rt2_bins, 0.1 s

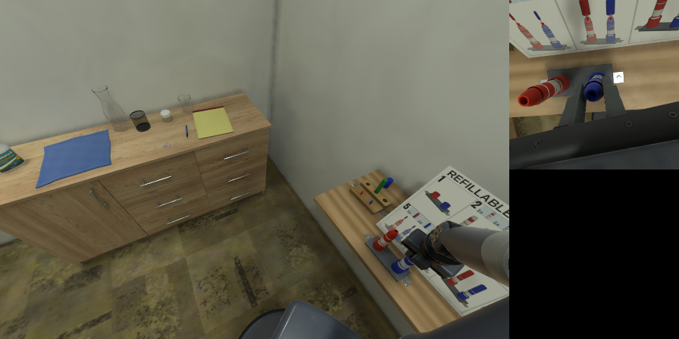R 442 -63 111, 30 -10 -95, -33 -94 0, 24. Base. Camera 4 199 732, 54 38 -75, 58 -81 0

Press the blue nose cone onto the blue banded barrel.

0 128 128 128 128 128 128 167 128 128 128
